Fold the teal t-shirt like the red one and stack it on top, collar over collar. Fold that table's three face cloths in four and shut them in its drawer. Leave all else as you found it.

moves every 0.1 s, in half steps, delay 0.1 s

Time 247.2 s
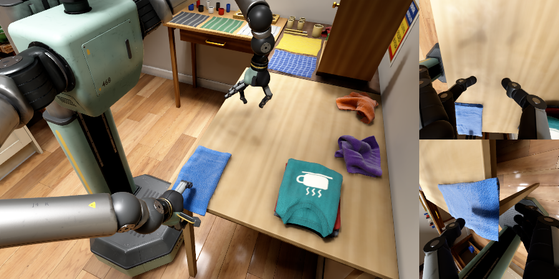C544 R483668358526575560470566431093t500444646i523555647m500555647r477554647e401575291 L547643454500600500592501460046t500532645i523398629m500469646r477397629e520546518

R502508519
R504506523
R506504523
R507500525
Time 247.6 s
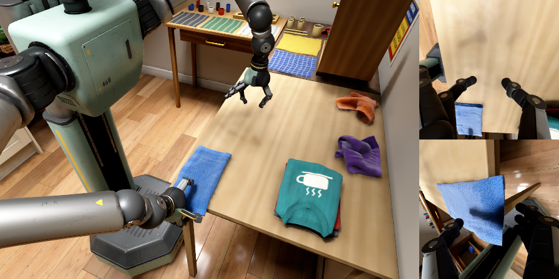C544 R484669362526576560470566431096t500442645i523556647m500556647r477555647e404576292 L547643454500600500592501460046t500532645i523398629m500469646r477397629e520546518

R508498527
R509496524
R506490519
R503482512
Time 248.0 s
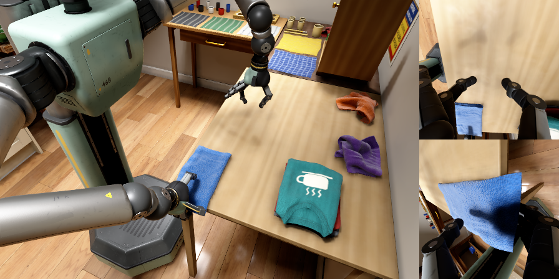C544 R486669367526575560470566431096t500442645i523556647m500556647r477555647e408576292 L547643454499600500592501460046t500532645i523398629m500469646r477397629e520546518

R501476506
R499474503
R498478501
R498484501
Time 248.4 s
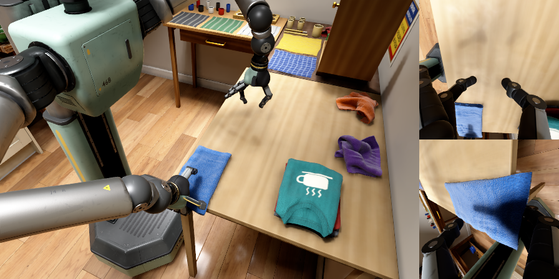C544 R487664369526575560470566431096t500442645i523556647m500556647r477555647e408575292 L547643454500600500592501460046t500532645i523398629m500469646r477397629e520546518

hold
hold
hold
R497500499t500506500i500498500m500497500r500497500
R497500497t500507500i500496500m500496500r500496500
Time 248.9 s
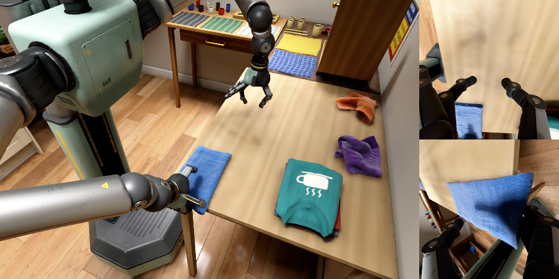C544 R487663369526575560470566431096t500442645i523556647m500555647r477555647e408574292 L547643454499600500592501460046t500532645i523398629m500469646r477397629e520546518

R497502497r500496500
R497502497t500503500i500496500m500496500r500495500
R497502497i500496500m500496500r500495500
R497502497t500501500i500496500m500496500r500495500
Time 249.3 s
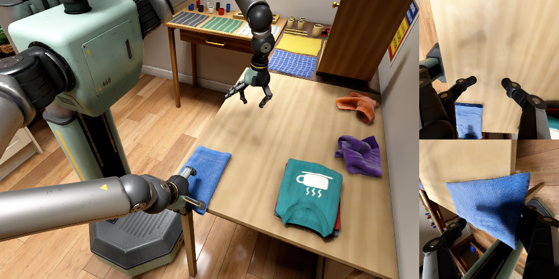C544 R486664368526575560470566431086t500448645i523552647m500551647r477550647e407574292 L547643454499600500592501460046t500532645i523398629m500469646r477397629e520546518

R497502497t500502500i500496500m500496500r500495500
R497502497t500503500i500496500m500496500r500495500
R497502497t500504500i500496500m500495500r500495500
R498502496t500504500i500496500m500495500r500495500
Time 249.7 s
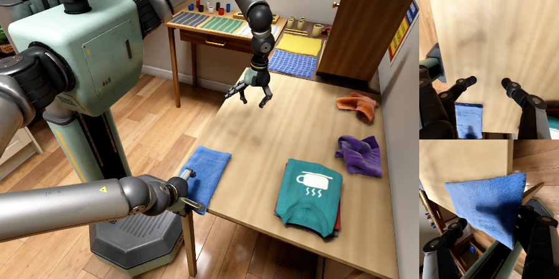C544 R486665367526575560469566431080t500450645i523547647m500547647r477545647e406575292 L547643454500600500592501460046t500532645i523398629m500469646r477397629e520546518

R498502496t500504500i500495500m500495500r500495500
R497502497t500504500i500495500m500495500r500495500
R497502497t500504500i500495500m500495500r500495500
R497502497t500504500i500495500m500495500r500495500
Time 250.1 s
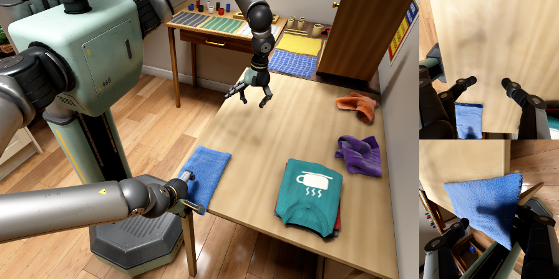C544 R485665366526575560470566431070t500454645i523542647m500541647r477539647e406575292 L547643454499600500592501460046t500532645i523398629m500469646r477397629e520546518

R497502497t500505500i500495500m500495500r500495500
R497502497t500505500i500495500m500495500r500495500
R497502497t500505500i500495500m500495500r500495500
R497502497t500505500i500495500m500495500r500495500
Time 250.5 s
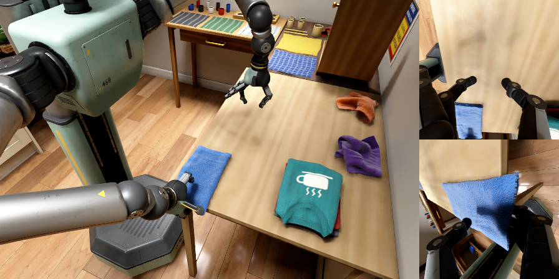C544 R485666365526575560470566431060t500458645i523536647m500535647r477534647e405575292 L547643454500600500592501460046t500532645i523398629m500469646r477397629e520546518

R497502497t500505500i500495500m500495500r500495500
R497502497t500505500i500495500m500495500r500495500
R497502497t500505500i500495500m500494500r500494500
R497502497t500505500i500494500m500494500r500494500
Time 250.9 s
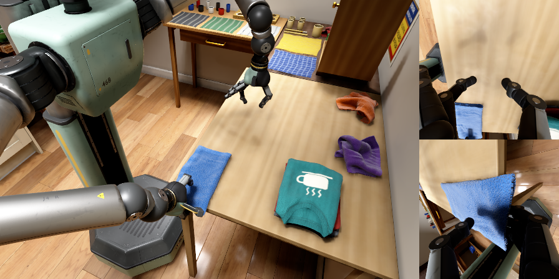C544 R485667364526575560470566431049t500463645i523531647m500530647r477528647e405576292 L547643454500600500592501460046t500532645i523398629m500469646r477397629e520546518

R497502497t500505500i500494500m500494500r500494500
R497502497t500505500i500494500m500494500r500494500
R497502497t500505500i500494500m500494500r500494500
R497502497t500505500i500494500m500494500r500494500
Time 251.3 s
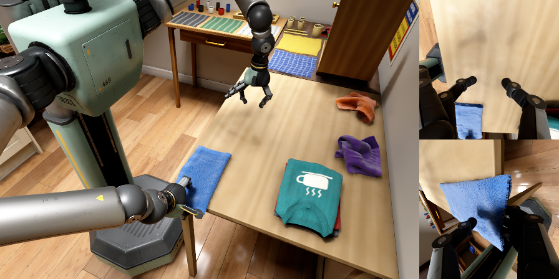C544 R484667363526575560470566431037t500468645i523524647m500523647r477521647e404576292 L547643454500600500592501460046t500532645i523398629m500469646r477397629e520546518

R497502497t500505500i500494500m500494500r500494500
R497502497t500505500i500494500m500494500r500494500
R497502497t500505500i500494500m500494500r500494500
R497502497t500505500i500494500m500494500r500494500
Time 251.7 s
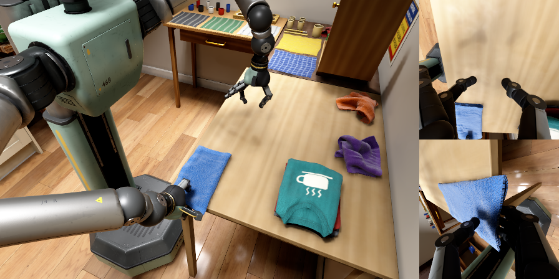C544 R484668363526575560469566431025t500474645i523518647m500516647r477515647e404576292 L547643454500600500592501460046t500532645i523398629m500469646r477397629e520546518

R497502497t500505500i500494500m500494500r500494500
R498502496t500505500i500494500m500494500r500494500
R498502496t500505500i500494500m500494500r500494500
R497502497t500505500i500494499m500494499r500494499
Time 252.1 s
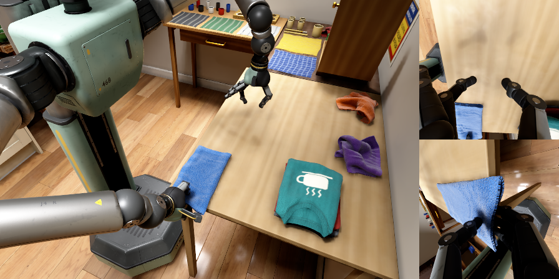C544 R484669362526575560470566431013t500479645i523511647m500509647r477508647e403576292 L547643454500600500592501460046t500532645i523398629m500469646r477397629e520546518

Rt500505500i500494499m500494499r500494499
R497502497t500505500i500494500m500494500r500495500
R497502497t500505500i500495500m500495500r500496500
R497502497t500506500i500495500
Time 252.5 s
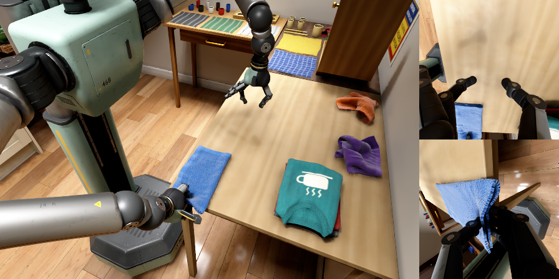C544 R483670361526575560469566431005t500482646i523505647m500505648r477502647e403577292 L547643454500600500592501460046t500532645i523398629m500469646r477397629e520546518

Rt500505499
Rt500507497i500497499m500494498r500497499
Rt500512495i500495498m500491496r500495498
Rt500516493i500494497m500489495r500494497
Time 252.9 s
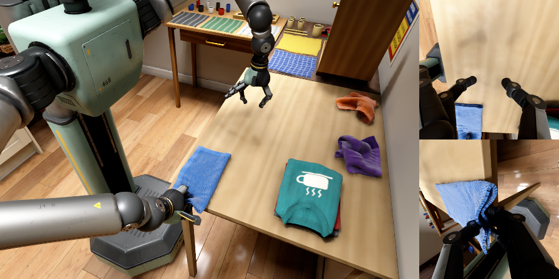C544 R483670361526575560470566431004t500483646i523501647m500505648r477499646e403577292 L547643454500600500592501460046t500532645i523398629m500469646r477397629e520546518

hold
hold
Rt500514494
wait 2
Rt500508498i500503500m500503500r500503500
hold
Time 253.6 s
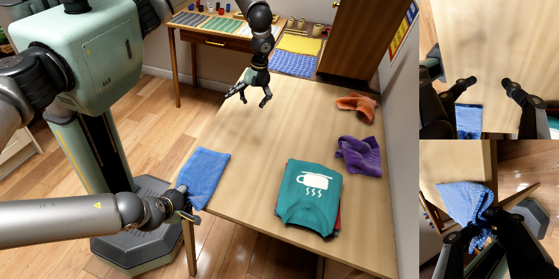C544 R483670361526575560470566431003t500485646i523498645m500505648r477496644e403577292 L547643454500600500592501460046t500532645i523398629m500469646r477397629e520546518

Ri500503500m500503500r500503500
Ri500503500m500500499r500503500
Ri500503500r500503500
Ri500503500r500503500
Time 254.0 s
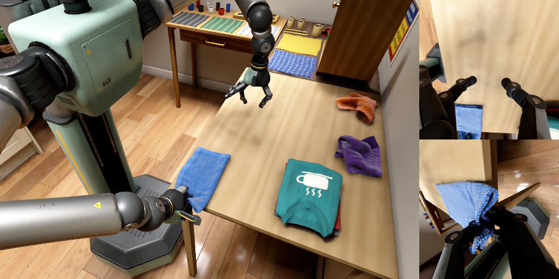C544 R483670361526575560470566431005t500488645i523503646m500510649r477500645e403577292 L547643454500600500592501460046t500532645i523398629m500469646r477397629e520546518

Rt500504499i500503500m500497498r500503500
Ri500503500r500503500
Ri500503500m500496498r500504500
Ri500504500m500495498r500504500
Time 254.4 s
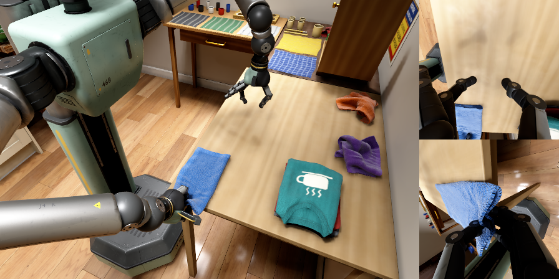C544 R483670361526575560470566431005t500489645i523507646m500511648r477503645e403577292 L547643454500600500592501460046t500532645i523398629m500469646r477397629e520546518

Ri500504500r500504501
Ri500504500r500505501
Ri500505501r500505501
Rr500505501
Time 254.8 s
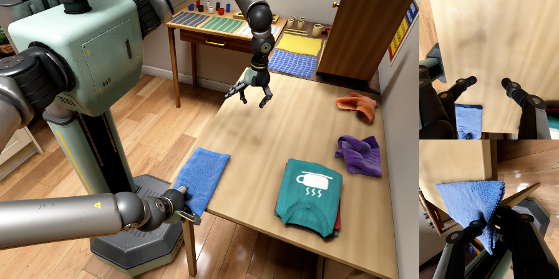C544 R483670361526575560470566431004t500489645i523511646m500511648r477508645e403577292 L547643454500600500592501460046t500532645i523398629m500469646r477397629e520546518

Rr500505501
Rr500504501
hold
hold
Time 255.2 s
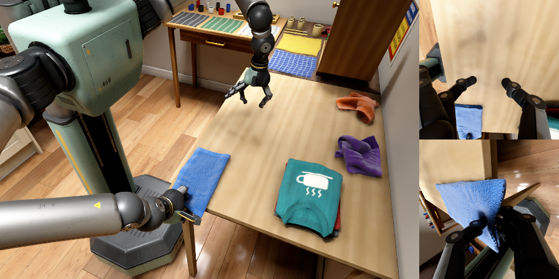C544 R483670361526575560470566431004t500489645i523514647m500511648r477513646e403577292 L547643454500600500592501460046t500532645i523398629m500469646r477397629e520546518

hold
Rt500505498
Rm500494498
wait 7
R501488502496500502500 L502498504
R502476504493500503500 L506498508
R504462509489498505500 L510496513
R505456515485498507500 L513496514
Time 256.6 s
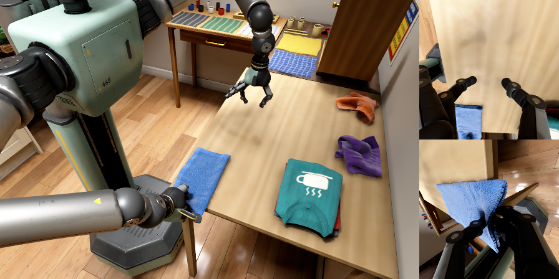C544 R483668361526577559469564430004t500489645i523514647m500511648r477514647e403575292 L547643455500600500592501460046t500532645i523398629m500469646r477397629e520546518

R507454521484500507500 L513496514
R508456523482500508500 L512498517
R512458525478500510500 L511498515
R512462527476500511500e577450524 L510498513
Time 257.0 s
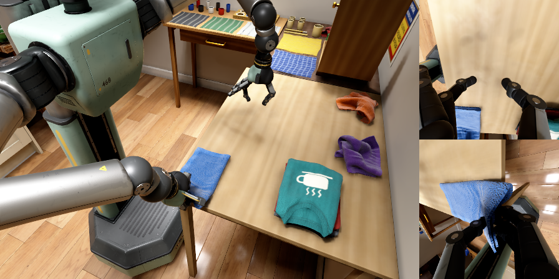C544 R485658364521585549466553422004t500490645i523514647m500511648r477514647e410569293 L551642458499600500592501460046t500532645i523398629m500469646r477397629e519547520

R513464534476500509500e582446531 L512496512
R514468535476500509500 L510496513
R514474540475500512500 L510496513
R517480543475498512500 L510496513e499494498
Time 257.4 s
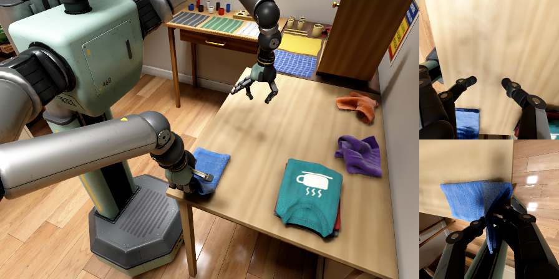C544 R488651371514593532462535414004t500490645i523514647m500511648r477514647e426558299 L553642460499600500592501460046t500532645i523398629m500469646r477397629e519547521

R519486546475498512500 L512498512
R520488544476500511500 L511496510
R517492543476500511500 L509496511
R518494544476500509500 L509496509
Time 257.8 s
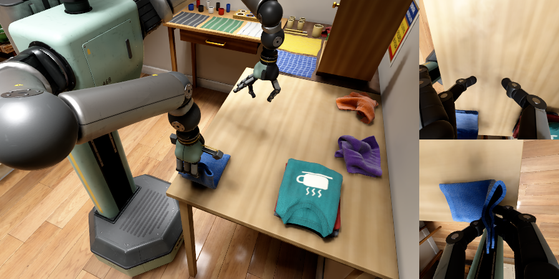C544 R492648380506599514461515409004t500490645i523514647m500511648r477514647e448549314 L556642463499600500592501460046t500532645i523398629m500469646r477397629e519546521

R516500545477500508500 L507496510
R515506544480500509500 L508496512
R515512542482500508500 L509496509
R516516541483500506500 L508498507
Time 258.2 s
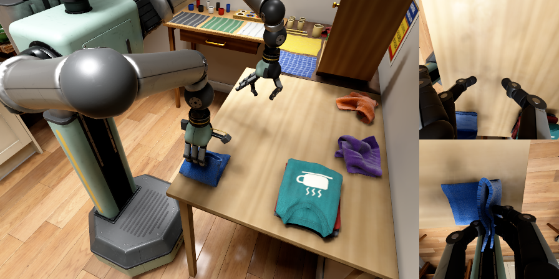C544 R496648389498600497460497408003t500490645i523514647m500511648r477514647e464545333 L559641466499600500592501460046t500532645i523398629m500469646r477397629e518546522

R516520539483500506500e544504592 L508498507
R513524538482500508500e538498603 L509496509
R511526534484500507500e531498602 L509494511
R512528532485500505500e525508588 L510496513
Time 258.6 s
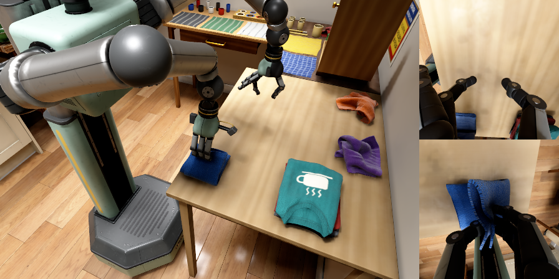C544 R500653398492598484461482410003t500491644i523514647m500512648r477514647e474545354 L561641467499600500592501460046t500532645i523398629m500469646r477397629e518547523

R511534528486500504500 L511496510
R507536525489500505500 L510496508
R506528517491500504500 L508496507
R502520510493500503500 L504496505
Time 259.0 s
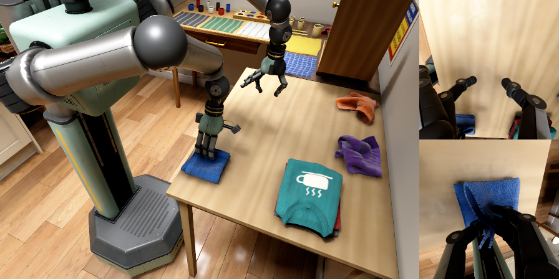C544 R503660404488596474462471412003t500491644i523514647m500512648r477514647e479549371 L564641470499600500592501460046t500532645i523398629m500469646r477397629e518547523

R500510504
hold
hold
L497498499
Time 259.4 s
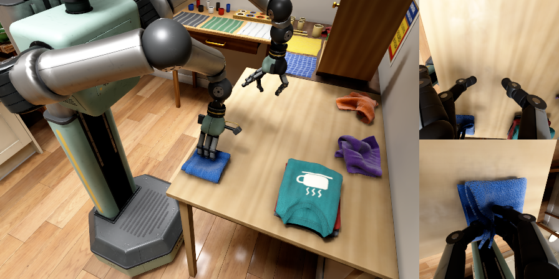C544 R504663406486595470462467413003t500491644i523514647m500512648r477514647e480552376 L565640471499600500592501460046t500532645i523398629m500469646r477397629e518547523

hold
hold
hold
R497498497
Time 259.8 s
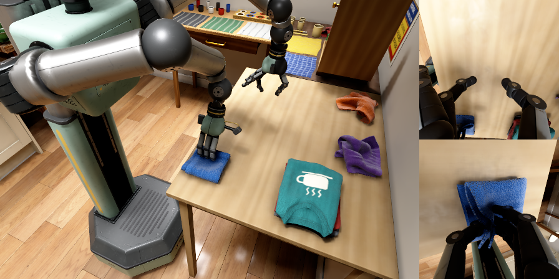C544 R504663406487595471462468413003t500491644i523514647m500512648r477514647e480552376 L565641471499600500592500460046t500532645i523398629m500469646r477397629e518547523

hold
hold
hold
R500500504504500498500t500493501m500502498
R502500508505500498500t500488501i500503500m500507498r500503500
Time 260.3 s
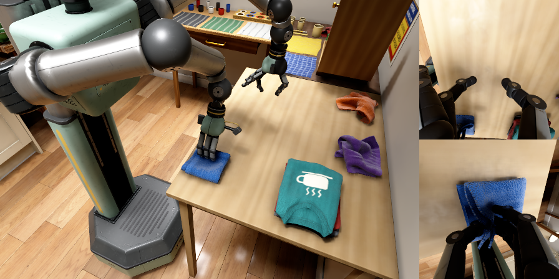C544 R504663406487595471462468413003t500491644i523514647m500512648r477514647e480552376 L565641471499600500592501460046t500532645i523398629m500469646r477397629e518547523

R501500511507500497500t500483500i500507500m500511497r500507500
R501500511507500497500t500484500i500510500m500513499r500510500
R502500510507500497500t500488500i500511500m500512500r500511500
R502500510509500496500
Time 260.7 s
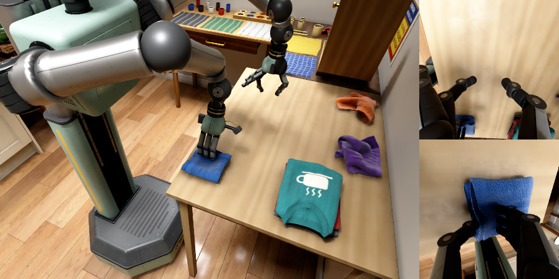C544 R505663408489596476461473412030t500475645i523521647m500523646r477521647e480552373 L565641471499600500592501460046t500532645i523398629m500469646r477397629e518547523

R502500510509500496500t500497500i500505500m500504501r500505500
R502500510507500497500
R501500513506500495500
R501500511506500495500
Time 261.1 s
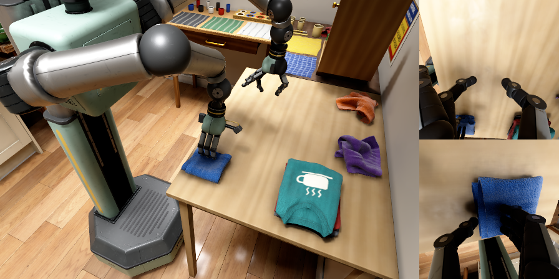C544 R506664411491598481461480410040t500471645i523528647m500528647r477528647e480553371 L565641471499600500592501460046t500532645i523398629m500469646r477397629e518547523

R500498504505500498500
hold
hold
hold
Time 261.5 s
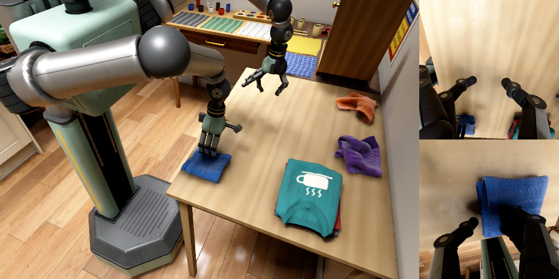C544 R506664412493599484460483410040t500471645i523528647m500528647r477528647e479553369 L565641471499600500592501460046t500532645i523398629m500469646r477397629e518547523

R497488499502504499500t500497500i500503500m500502500r500503500 L484496483
R498476496505512496500 L471494465
R498460492508518494500 L460490446
R500450487510522493500 L450488435e510488469
